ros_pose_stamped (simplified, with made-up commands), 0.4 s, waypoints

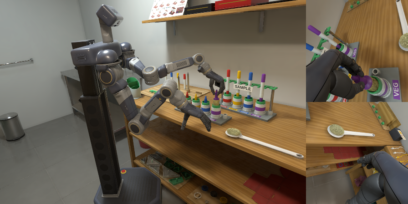R 481 -322 130, 0 0 -100, 100 0 0, 96, tips 15 -12 123, 21 106 124, 4 106 125, -13 107 122, -28 104 102. L 655 13 179, 1 1 -100, -97 26 0, 9, tips 15 -32 124, 24 -55 125, 7 -58 125, -10 -43 56, -22 -42 51. Base. Camera 383 -1173 602, -10 93 -36, 99 7 -9
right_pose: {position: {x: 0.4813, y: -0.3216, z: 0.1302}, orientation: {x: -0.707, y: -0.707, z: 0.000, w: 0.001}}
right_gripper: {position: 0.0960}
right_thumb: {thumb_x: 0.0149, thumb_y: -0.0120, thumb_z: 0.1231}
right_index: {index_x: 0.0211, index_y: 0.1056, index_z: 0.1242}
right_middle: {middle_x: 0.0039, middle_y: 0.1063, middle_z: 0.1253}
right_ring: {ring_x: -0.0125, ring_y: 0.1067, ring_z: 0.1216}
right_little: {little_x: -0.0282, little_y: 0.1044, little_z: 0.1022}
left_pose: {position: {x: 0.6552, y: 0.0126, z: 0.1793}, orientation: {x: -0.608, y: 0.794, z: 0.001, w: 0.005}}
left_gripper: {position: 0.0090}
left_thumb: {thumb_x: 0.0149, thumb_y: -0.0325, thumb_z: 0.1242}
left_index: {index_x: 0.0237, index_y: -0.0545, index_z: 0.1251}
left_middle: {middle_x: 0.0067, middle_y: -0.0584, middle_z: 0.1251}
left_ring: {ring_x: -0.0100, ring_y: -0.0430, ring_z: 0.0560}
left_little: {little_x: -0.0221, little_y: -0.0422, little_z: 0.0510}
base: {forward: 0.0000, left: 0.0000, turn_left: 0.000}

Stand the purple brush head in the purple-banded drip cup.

right_pose: {position: {x: 0.4813, y: -0.3215, z: 0.1302}, orientation: {x: -0.707, y: -0.707, z: 0.000, w: 0.001}}
left_pose: {position: {x: 0.6547, y: 0.0122, z: 0.1362}, orientation: {x: -0.604, y: 0.797, z: -0.002, w: -0.002}}
left_gripper: {position: 0.0000}
left_thumb: {thumb_x: 0.0160, thumb_y: -0.0457, thumb_z: 0.1202}
left_index: {index_x: 0.0222, index_y: -0.0489, index_z: 0.1230}
left_middle: {middle_x: 0.0058, middle_y: -0.0500, middle_z: 0.1220}
left_ring: {ring_x: -0.0101, ring_y: -0.0432, ring_z: 0.0558}
left_little: {little_x: -0.0217, little_y: -0.0423, little_z: 0.0511}
base: {forward: -0.0004, left: 0.0004, turn_left: 0.000}
